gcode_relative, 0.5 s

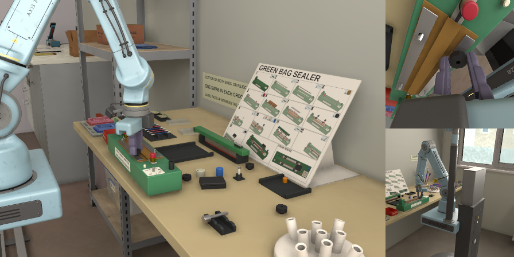R 397 -44 82, 0 0 -100, -72 -69 0, 23. Base. Camera 80 -977 417, 44 85 -28, 89 -46 0

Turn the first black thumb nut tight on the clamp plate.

G91 G1 X1.2 Y-12.4 Z-0.2 A0.0 B0.0 C-63.2 S0.0
